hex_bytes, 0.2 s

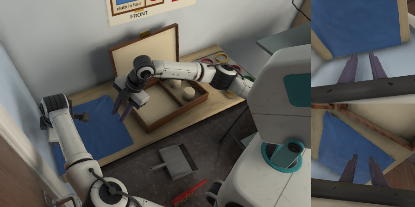R -131 749 556, -40 92 -7, 73 27 -63, 33. L -347 748 451, -32 93 18, 22 25 -94, 33. Base. Camera 1652, 2 77 64, 100 -2 0

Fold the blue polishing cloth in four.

72DA0783067975B840BE2851A327D8698824833BEC800800800
